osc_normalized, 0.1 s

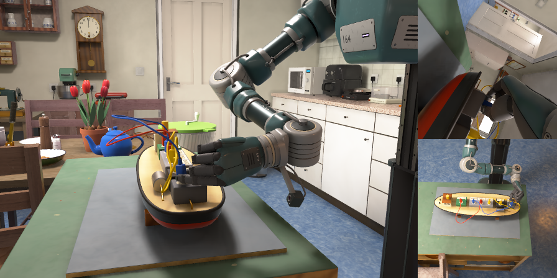R 470 134 954, 87 -44 -22, 46 89 2, 2, tips 13 35 124, 16 59 126, 6 45 63, -10 44 56, -22 42 51. Camera 496 733 1136, -11 -98 -19, -99 11 0

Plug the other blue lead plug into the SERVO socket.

[0.000, 0.000, 0.000, 0.000, 0.000, 0.000, 1.00, 0.001, 0.015, -0.013, 0.006, -0.018, -0.012, 0.000, 0.000, 0.000, 0.000, 0.000, 0.000, 0.000, 0.000, 0.000]
